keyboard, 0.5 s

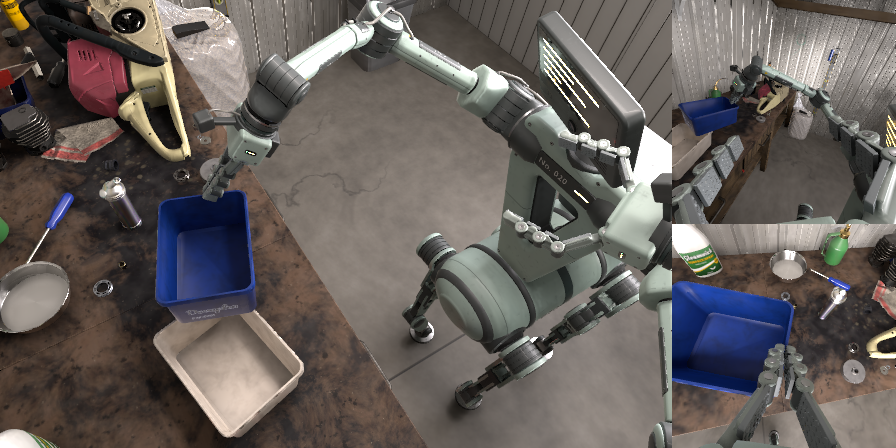R -207 650 519, -55 82 -15, -18 6 98, 2. L 260 478 406, -70 18 69, 59 -39 70, 116. Camera 880, 1 82 57, 100 -1 0

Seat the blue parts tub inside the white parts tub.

R> a17 f1 s80 q20 x2
